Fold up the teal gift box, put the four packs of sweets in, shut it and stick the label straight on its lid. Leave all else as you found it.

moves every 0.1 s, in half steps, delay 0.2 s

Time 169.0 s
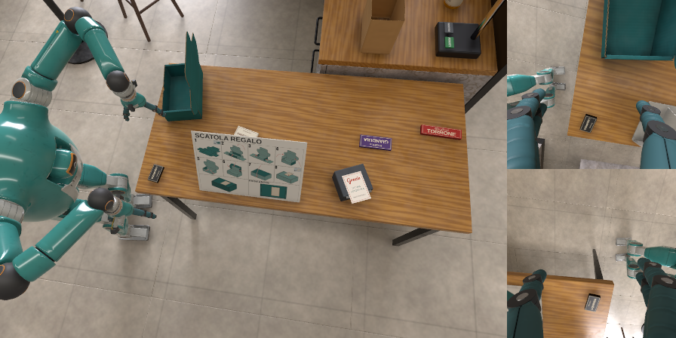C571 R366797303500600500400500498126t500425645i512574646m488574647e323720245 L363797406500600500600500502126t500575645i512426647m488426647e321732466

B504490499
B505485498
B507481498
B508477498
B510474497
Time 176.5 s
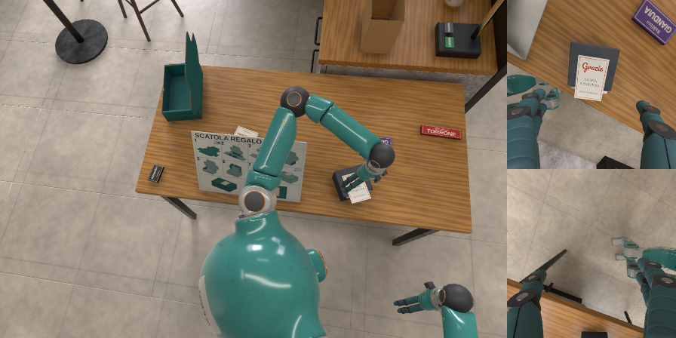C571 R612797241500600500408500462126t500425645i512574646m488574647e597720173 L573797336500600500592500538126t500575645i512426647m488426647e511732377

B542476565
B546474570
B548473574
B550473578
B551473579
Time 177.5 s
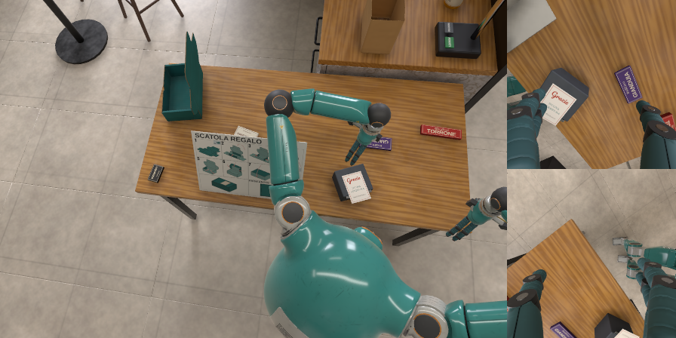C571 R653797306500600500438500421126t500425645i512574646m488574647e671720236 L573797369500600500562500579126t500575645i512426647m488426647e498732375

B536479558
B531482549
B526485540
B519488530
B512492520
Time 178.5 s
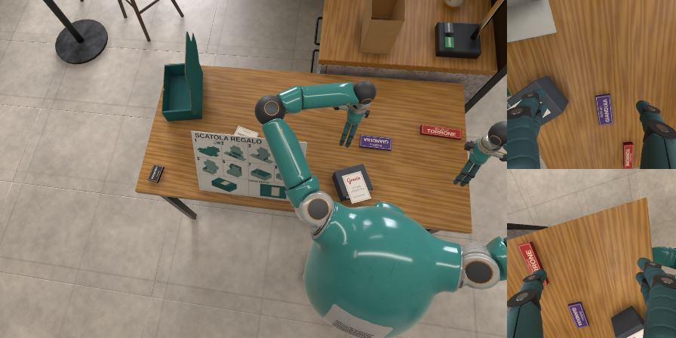C571 R660797350500600500464500407126t500425645i512574646m488574647e698720289 L564797387500600500535500594126t500575645i512426647m488426647e492732370

R504506527500498500500t500502500i500498500m500498500 L523508501500496500500t500498500i500502500m500502500
R507512554500496500500t500510500i500490500m500490500 L547516501500492500500t500490500i500510500m500510500
R510518579500494500500t500512500i500488500m500488500 L569524506500488500500t500488500i500512500m500512500
R514520596500492500500t500511500i500489500m500489500 L581528506500486500500t500489500i500511500m500511500
R513522602500492500500t500508500i500489500m500489500 L587532504500486500500t500492500i500511500m500510500
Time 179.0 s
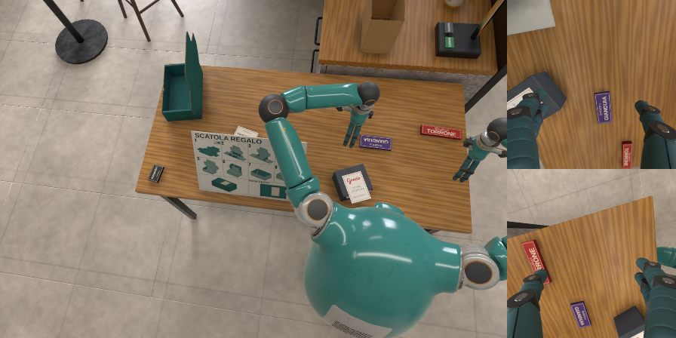C571 R661799358500600500466500406119t500431646i512567647m488567647e695722297 L571799387500600500532500595118t500568646i512433647m488433647e500733374

R513522604502492501500t500506500i500489500m500489500e459528576 L585536503500486500500t500494500i500504500m500504500
R513524602502490501500t500505500i500489500m500489500 L576546504500486500500t500495500i500504500m500503500
R512526601502490501500t500506500i500496500m500496500 L566554502501488498500t500501500i500500499m500499500
R511538597500492500500t500507500i500496500m500496500 L546558503t500498501i500507500m500507500e546524508
R511550586501494498500i500500499m500501500 L525550501501496498500t500500499i500502500m500502500
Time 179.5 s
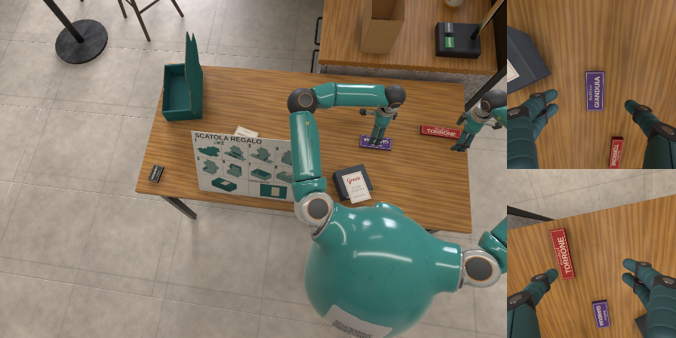C571 R665805386500600499474499403090t500443646i512550647m488550647e683732318 L593809389499600499519501598096t500557646i512444647m488443647e522739380

R508556561503496499500i500493500m500493500 L509530499t500494500i500505500m500503500
R504552538503496499500t500500499i500498500m500498499 Lt500484499i500511500m500510500
R502532518t500501500m500500499 L500500500t500499500i500501500m500501500
R500512504t500511500i500492500m500493500 Lt500505500i500495500m500497500
Rt500503500i500501500m500501500
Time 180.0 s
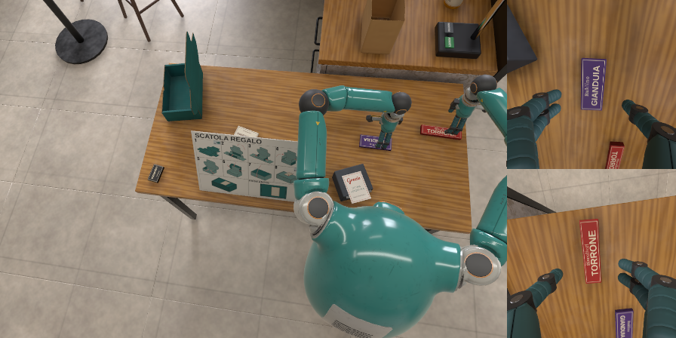C571 R667817402500600499479499402080t500449646i512546647m488546647e673746329 L598818389500600500516500599084t500551646i512451647m488449647e526742380

Rm500501500 Lm500497499
R500504500t500500499i500496500m500496500 L500502500t500494499i500504499m500503499
R501518498t500503500i500495500m500495500 L500520500t500492500i500504500
R502538494t500504500m500495500 L499540502i500505500m500505500
R502554494500498500500t500505500i500495500m500495500 L499558502t500498500i500506500m500506500
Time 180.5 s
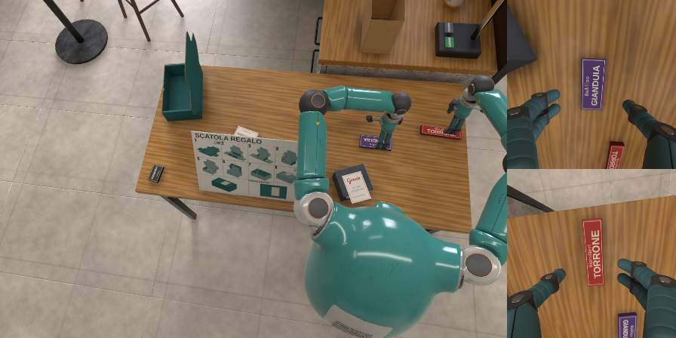C571 R667818403500600500479500402074t500453646i512545647m488545646e672747330 L598818389500600500516500599089t500554646i512448647m488447647e526742380

R504560495t500505500i500495500m500495500 L501566503m500506500
R501558496500498500500t500505500i500495500m500495500 L502562501i500505500m500505500
R501548498t500505500i500495500m500495500 L499552502t500498500i500505500m500505500
R498536499t500505500i500495500m500495500 L500540500t500497500i500505500m500505500
R498528499t500505500i500495500m500495500 L500530500t500497500i500505500m500505500
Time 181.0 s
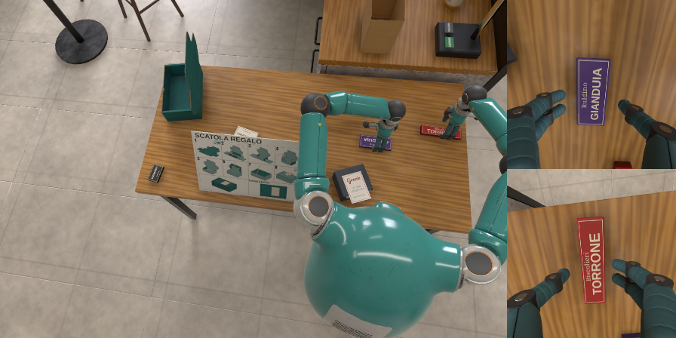C571 R667832402500600500480500402059t500460646i512537647m488537646e673754330 L598833389500600500516500599076t500548646i512455646m488455646e528750382

R500514500t500505500i500495500m500495500 L500516500t500497500i500505500m500505500
Rt500505500i500495500m500495500 Lt500496500i500505500m500505500
Rt500505500i500495500m500495500 Lt500495500m500505500
Rt500505500i500495500m500495500 Lt500495500i500505500m500505500
Rt500505500i500495500m500495500 Lt500495500m500505500
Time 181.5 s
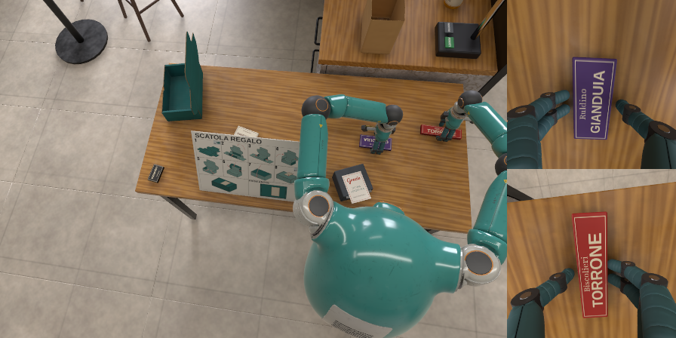C571 R667838402500600500480500402046t500467646i512530647m488530647e673757331 L598839389500600500516500599066t500544646i512461646m488461646e529754382

Rt500505500i500495500m500495500 Lt500495500i500505500m500505500
Rt500503499i500498499m500499499 Lt500495500i500505500m500505500
Rt500508498i500495499m500496499 Lt500495500m500505500
Rt500513496i500492497m500492497 Lt500500499i500505500m500500501
Rt500514496i500490497m500491497 Li500505500
Rt500514496m500490497
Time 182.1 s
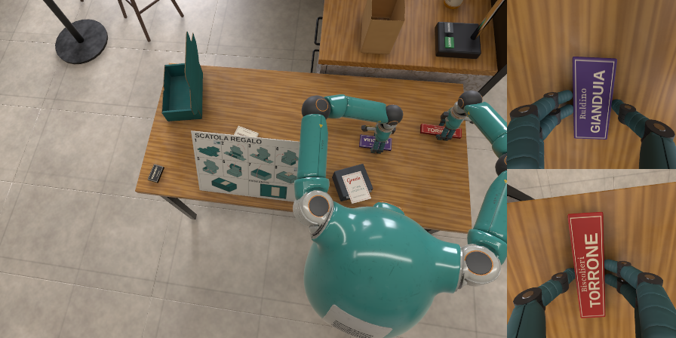C571 R667838402500600501480501402038t500470645i512525647m488525646e673757331 L598839389500600500516500599054t500537646i512466646m488466647e529754382

Rm500491498 Lt500494500i500501500m500503500
Rt500513497 Lt500488499i500504500m500507499
R500502500 Lt500484498i500508499m500511498
hold
Lt500486497i500511498m500513498
R501498498 L500500500
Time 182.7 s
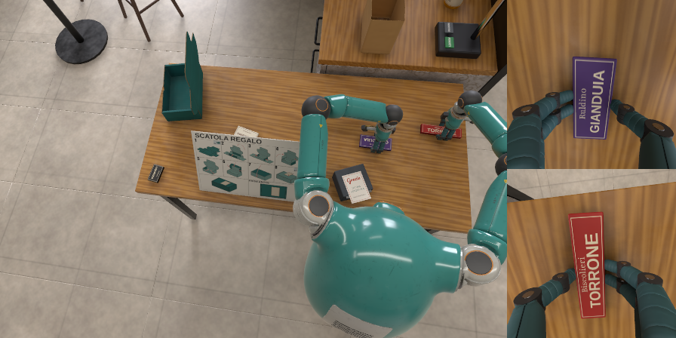C571 R667838402500600500480500402036t500471645i512524646m488525646e673757331 L598839389500600499516501599051t500535645i512467646m488467647e529754382

R500476496 L497480501
R499450491 L494456500
R496420483 L490428498
R493410469e524428471 L484418496
R489416451500504500500e531420460 L474416494500504500500
R485430434499506502500e540428447 L461422491500508500500
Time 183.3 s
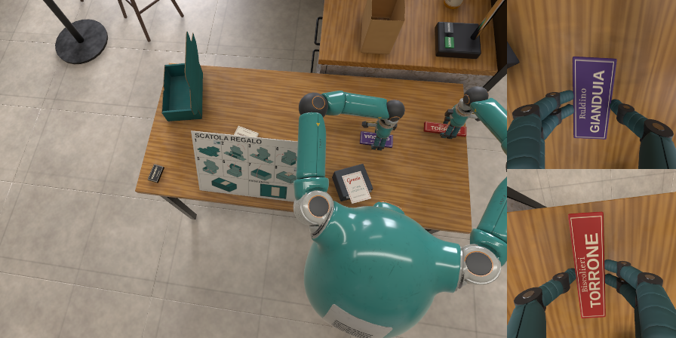C571 R666823398500600500480500402036t500471645i512524646m488525646e678745326 L596826389500600500516500599050t500535645i512467646m488467647e524746381

R482444420499508502500 L446428489499512502500
R481456411498510499500 L440436489499514502500
R479464406498510499500 L434442487500516500500e433466480
R478464408498510499500 L432446486500516500500e432466475
R478462408500510500500 L442454488499512502500
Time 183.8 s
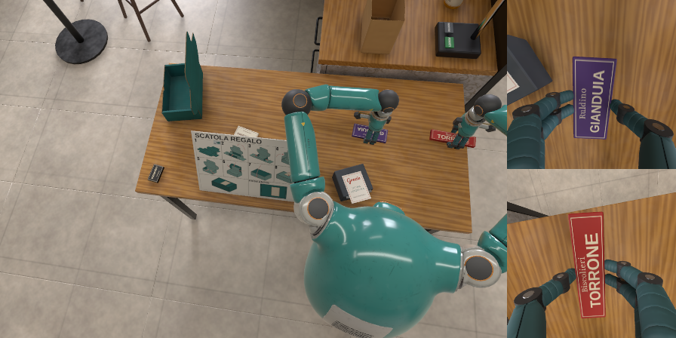C571 R662809378500600500474500404036t500471645i512524646m488525646e687731314 L583808386500600500526500597050t500535645i512467646m488467647e512738378

R480462410500508500500 L456464491499510502500
R483474422497506501500 L476484495
R487478441497506501500 L492494499500502500500
R493486469
R497494490
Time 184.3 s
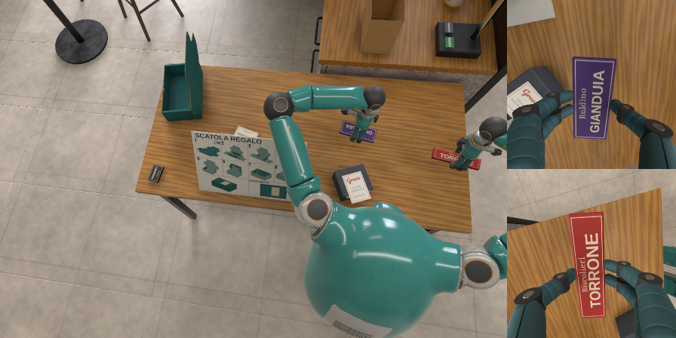C571 R657800355500600501466501406036t500471645i512524646m488525646e695722296 L572799384500600500535500594050t500535645i512467646m488467647e499732373

R500500500
hold
hold
hold
R492500471e502490484 L487500473
R484500442 L474500447
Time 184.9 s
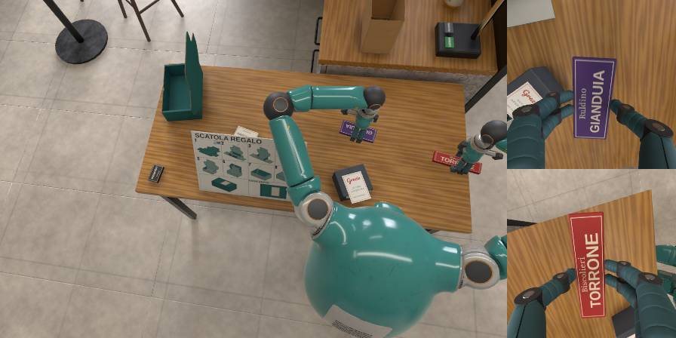C571 R656799353500600500465500406036t500471645i512524646m488525646e696721293 L572799384500600500535500594050t500535645i512467646m488467647e498732373

R478498429 L468498434
R481498434 L471500437
R489498461 L484500464
L495500490
hold
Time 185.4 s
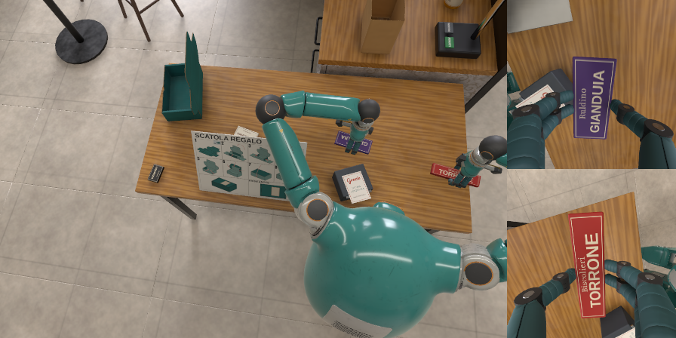C571 R652799339500600500465500406036t500471645i512524646m488525646e699719285 L566799371500600501535499594050t500535645i512467646m488467647e492731370

R500500500
hold
B496502495
B491506485
B485511475
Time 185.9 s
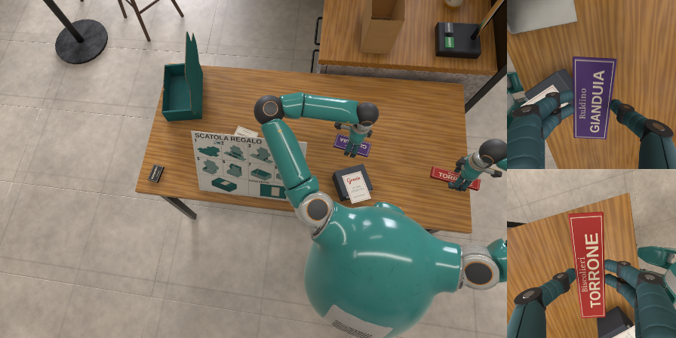C571 R652799338500600500465500406036t500471645i512524646m488525646e699719284 L565799370500600500535500594050t500535645i512467646m488467647e491731369

B479515465
B473519456
B468523447
B464527439
B461530433
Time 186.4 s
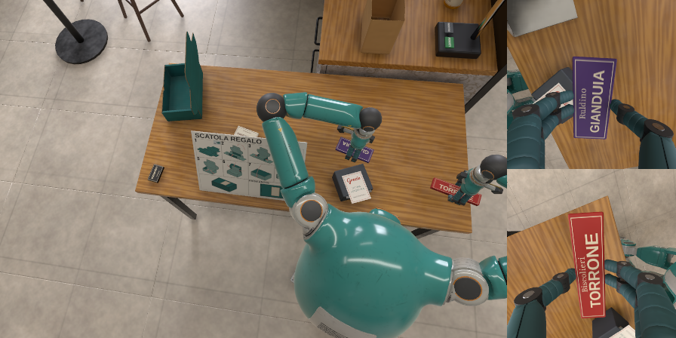C571 R650799323500600500456500410036t500471645i512524646m488525646e691719265 L567799364500600500544500590050t500535645i512467646m488467647e493731371

B458532428
B455534424
B454535421
B454536420
B454536421
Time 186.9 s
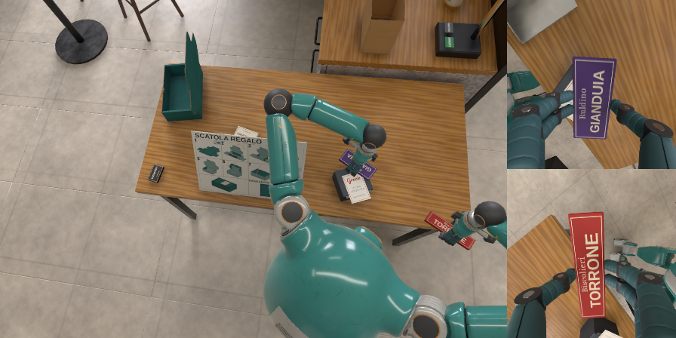C571 R638799288499600500434500425036t500471645i512524646m488525646e663719222 L568799349500600500566500575050t500535645i512467646m488467647e499731375

B454535422
B456533425
B459531429
B462529435
L501500503 B466526442
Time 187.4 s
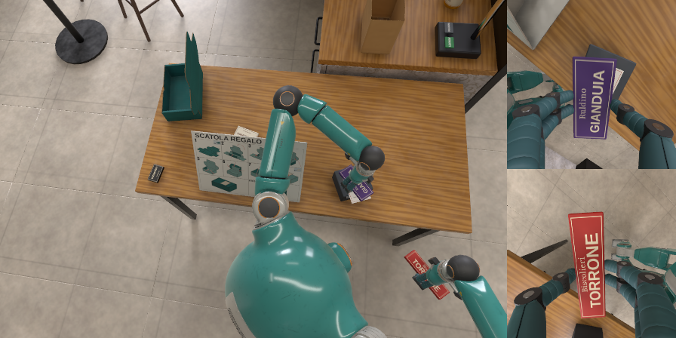C571 R611799251500600500414500450036t500471645i512524646m488525646e609719177 L564799331500600500587500550050t500535645i512467646m488467647e508731378

B470522449
B475518458
B480513467
B486509477
B493505488
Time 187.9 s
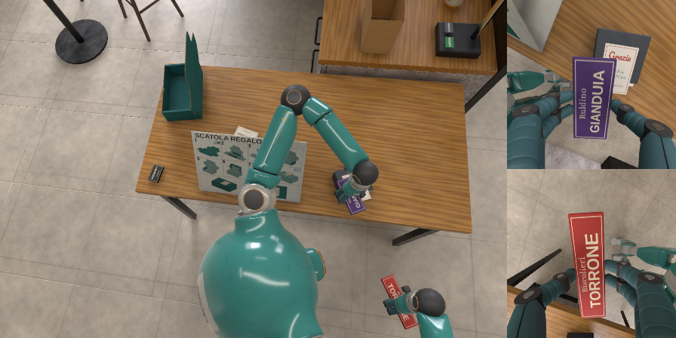C571 R590799234500600500406500466036t500471645i512524646m488525646e580719164 L560799322500600500594500533050t500535645i512467646m488467647e512731378

B497502496
B494501498
B486501495
B478503492
B470504489
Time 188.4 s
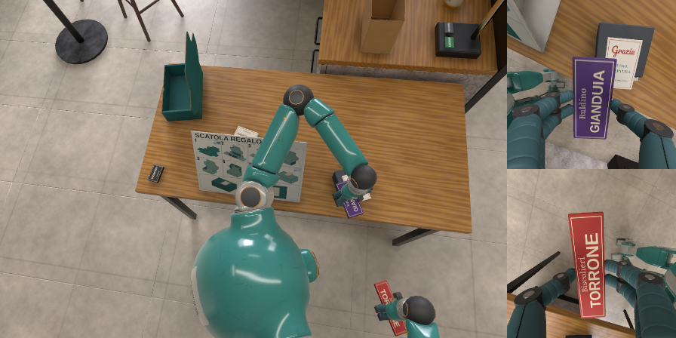C571 R585800230499600500404499471036t500471645i512524646m488525646e568719160 L558800319500600500596500529050t500535645i512467646m488467647e512731377

B462506486
B456507484
B450507482
B445508480
B441509478
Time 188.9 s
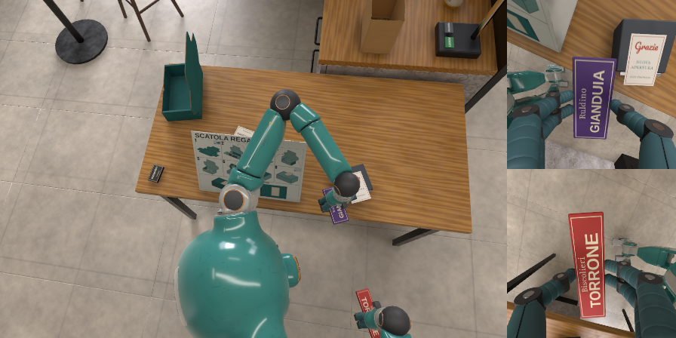C571 R564799222499600500403500476036t500471645i512524646m488525646e542719152 L542799312500600500597500524050t500535645i512467646m488467647e497731372

B437510477
B434511476
B432511475
B431511474
B430511474
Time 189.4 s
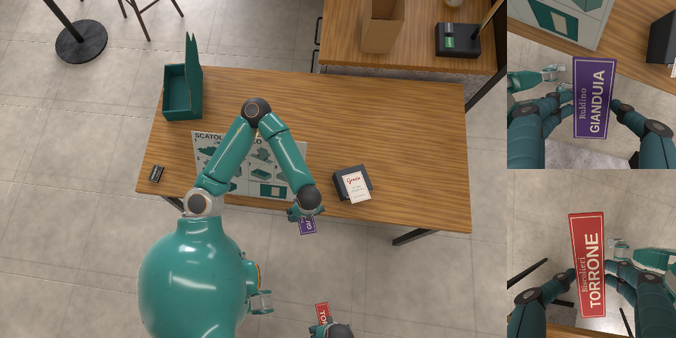C571 R531799212500600500401500483036t500471645i512524646m488525646e508719145 L516799304500600500599500516050t500535645i512467646m488467647e478731368

B430511474
B432510475
B434510476
B437510477
B441509478
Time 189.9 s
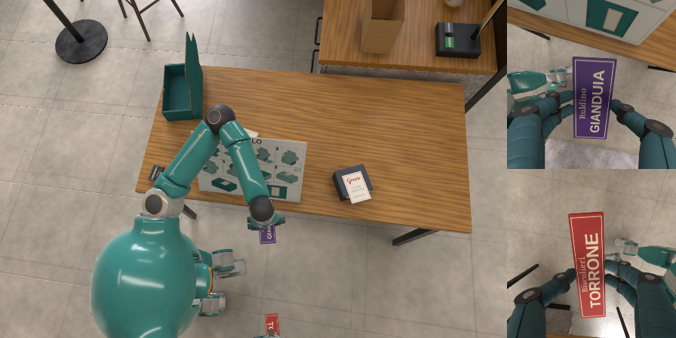C571 R484799203500600500400500494036t500471645i512524646m488525646e450719138 L479799295500600500600500506050t500535645i512467646m488467647e447731362

B446508480
B451507482
B457507484
B464506487
B471504490
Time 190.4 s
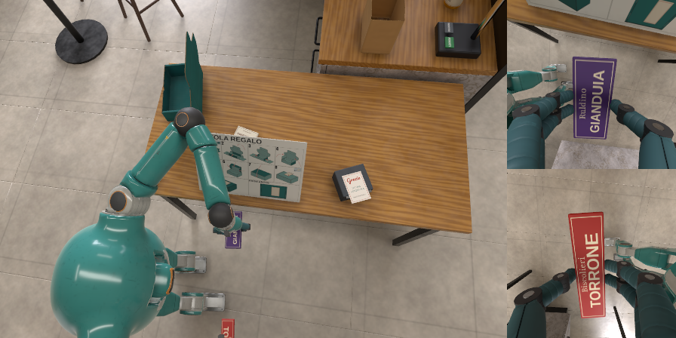C571 R453799199500600500400500501036t500471645i512524646m488525646e419719137 L454799292500600500600500499050t500535645i512467646m488467647e429731361

B478503492
B486502494
B494501497
B495502500
B488505501
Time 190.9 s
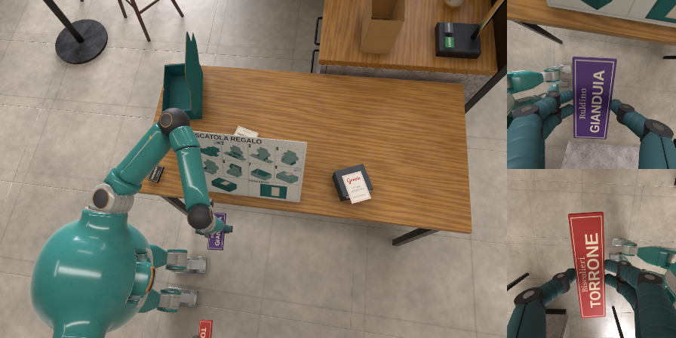C571 R436799198500600500400500505036t500471645i512524646m488525646e400719137 L441799291500600500600500495050t500535645i512467646m488467647e419731361

B477510500
B466515500
B457520500
B451523500
B446525500
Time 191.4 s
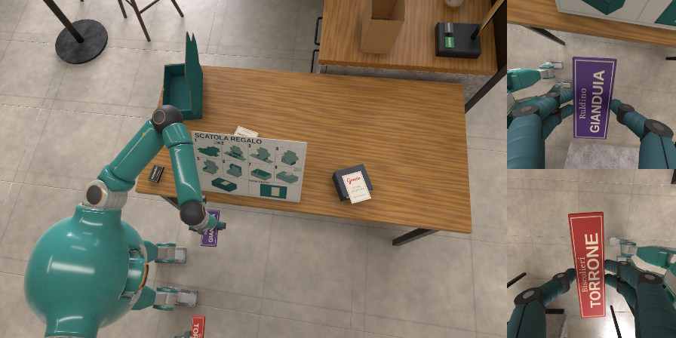C571 R428800202499600500400499505036t500471645i512524646m488525646e391719142 L433799295500600500600500495050t500535645i512467646m488467647e410731366

B442527501
B440528501
B440527500
B443526500
B448524500
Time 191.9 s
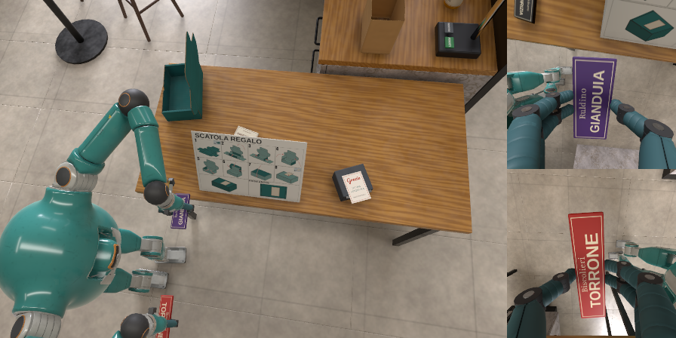C571 R399799218500600500400500505036t500471645i512524646m488525646e362719157 L403799311500600500600500495050t500535645i512467646m488467647e381731381

B453522500
B460519500
B470514500
B480509500
B490505500
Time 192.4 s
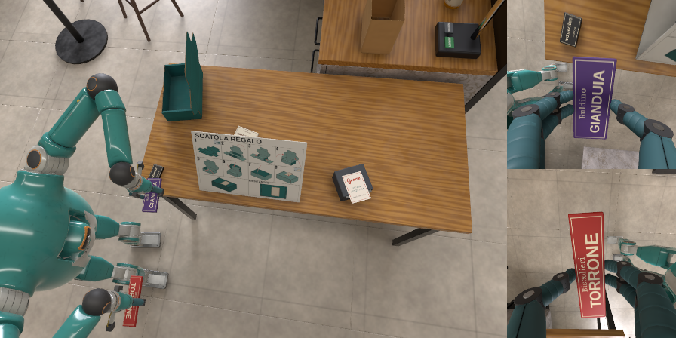C571 R371799233500600500400500505036t500471645i512524646m488525646e335719172 L376799326500600500600500495050t500535645i512467646m488467647e354731396

B497502500
B499504501
B498508501
B495513501
B494517502
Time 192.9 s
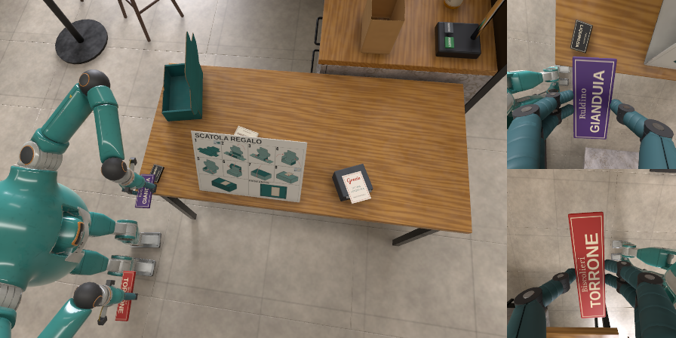C571 R367799236500600500400500505036t500471645i512524646m488525646e330719175 L371799329500600500600500495050t500535645i512467646m488467647e348731399

B492521502
B491524502
B491527503
B490529503
B489532503
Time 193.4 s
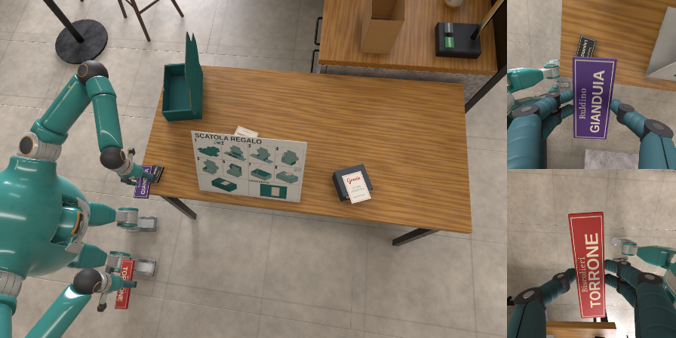C571 R364799248500600500400500504036t500471645i512524646m488525646e327719189 L367799341500600500600500496050t500535645i512467646m488467647e344731413

B488534503
B488536504
B488537504
B487537504
B487538504
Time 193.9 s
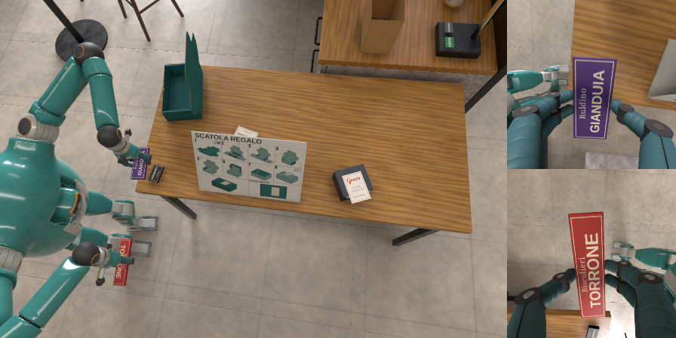C571 R359799266500600500400500503036t500471645i512524646m488525646e324719204 L362799359500600500600500497050t500535645i512467646m488467647e338731428

B487538504
B488537504
B488536504
B488534503
B489532503
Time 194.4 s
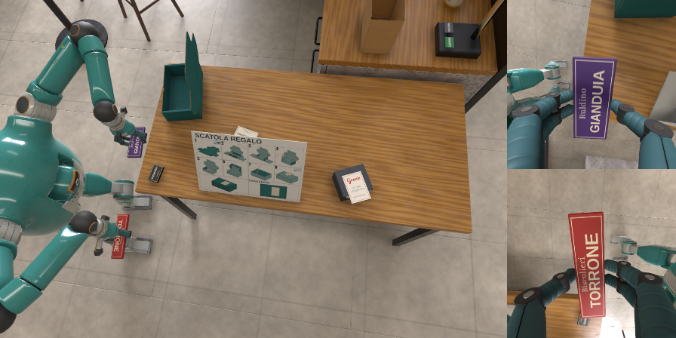C571 R354799288500600500400500501036t500471645i512524646m488525646e319719226 L355799381500600500600500499050t500535645i512467646m488467647e330731450

B490530503
B491527503
B492524502
B493521502
B494517502
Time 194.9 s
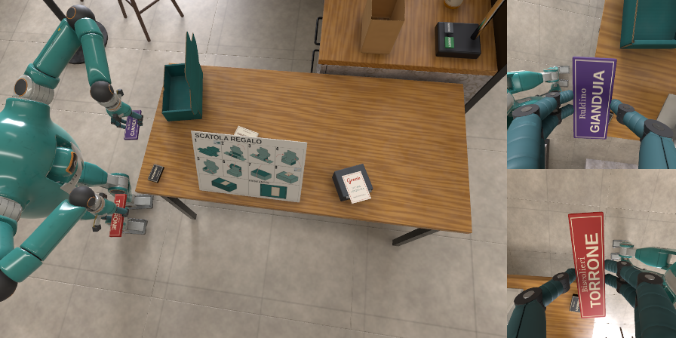C571 R349799307500600500400500500036t500471645i512524646m488525646e315719244 L349799400500600500600500500050t500535645i512467646m488467647e323731468

B495513502
B497509501
B498505500
hold
B501503500
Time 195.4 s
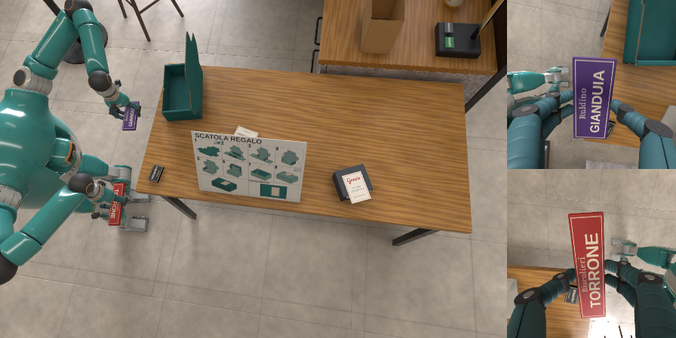C571 R346799316500600500400500499036t500471645i512524646m488525646e313719253 L346799409500600500600500500050t500535645i512467646m488467647e319731478

B503506500
B504510501
B504513501
B505516501
B506519501
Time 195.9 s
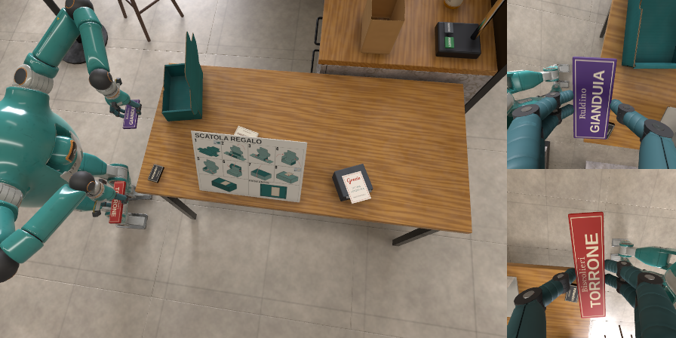C571 R347799319500600500400500499036t500471645i512524646m488525646e314719257 L347799412500600500600500500050t500535645i512467646m488467647e321731482

B507522501
B508525501
B509527501
B510529501
B511532501
